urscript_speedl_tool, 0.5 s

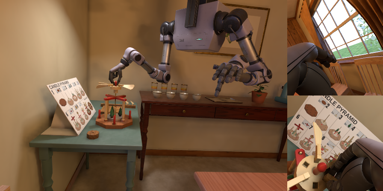R -177 145 1048, 5 100 1, -99 5 -16, 4, tips 15 36 124, 21 55 125, 5 56 125, -12 42 56, -28 40 51. L 281 65 582, -46 79 -40, 39 58 71, 96, tips 15 12 123, 26 -105 124, 5 -106 125, -16 -106 122, -40 -102 103. Base. Camera 406, 2 20 98, 100 -7 0

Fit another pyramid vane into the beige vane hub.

speedl(in_tool([0.000, 0.000, 0.000, 0.00, 0.00, 0.00]), a=5) # right
rq_move(238) # right
set_thumb([-0.005, -0.029, 0.009]) # right
set_index([0.002, 0.017, 0.006]) # right
set_middle([0.000, 0.014, 0.006]) # right
set_ring([0.000, 0.000, 0.000]) # right
set_little([0.000, 0.000, 0.000]) # right
speedl(in_tool([0.000, 0.000, 0.000, 0.00, 0.00, 0.00]), a=5) # left
rq_move(0) # left
set_thumb([0.000, 0.000, 0.000]) # left
set_index([0.000, 0.000, 0.000]) # left
set_middle([0.000, 0.000, 0.000]) # left
set_ring([0.000, 0.000, 0.000]) # left
set_little([0.000, 0.000, 0.000]) # left
set_base([0.000, 0.000, 0.000])
